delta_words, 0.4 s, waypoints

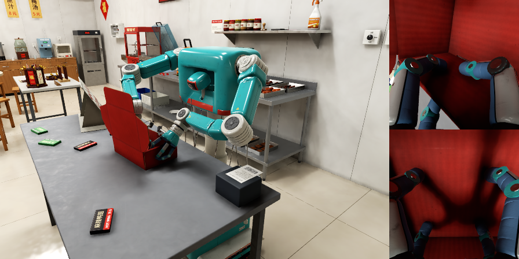R -279 532 1147, 0 100 -1, -2 -1 -100, 94, tips 0 -54 123, 54 0 123, 0 53 124, -54 0 123. L -166 502 1008, -59 68 -43, -22 37 90, 11, tips 0 18 118, 21 0 121, 0 -7 121, -10 0 121. Base. Camera 547, 0 35 94, 100 1 0

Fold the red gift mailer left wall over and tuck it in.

R right 1 down 6 near 1 tipaway 1 close 1t500501500i493500501r507500501 L right 3 down 16 near 5 cw 1 tipleft 1 close 11t500498500i484500492m500517488r517500489
